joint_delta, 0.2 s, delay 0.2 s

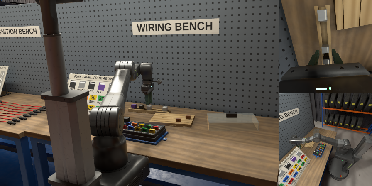R joints -20 81 12 0 87 -75, 815 199 72, 0 0 -100, -100 -8 0, 43. Torso joints 541. Base. Camera -820 -650 659, 84 47 -27, 47 -88 -6

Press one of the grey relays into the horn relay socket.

R500517504500479500500 B500500500
